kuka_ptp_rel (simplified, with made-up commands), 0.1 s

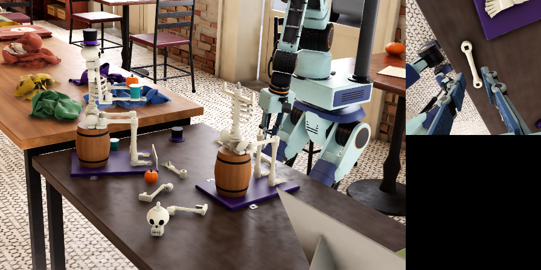R joints -30 32 0 123 -15 32 -40, 369 150 74, -2 -17 -98, 99 -12 0, 33. Torso joints 309. Base. Camera 1569 1392 741, -56 -75 -36, -81 59 4

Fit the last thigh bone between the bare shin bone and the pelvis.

PTP_REL {A1 -0.18, A2 1.35, A3 -0.31, A4 0.15, A5 -0.38, A6 -1.54, A7 0.45}
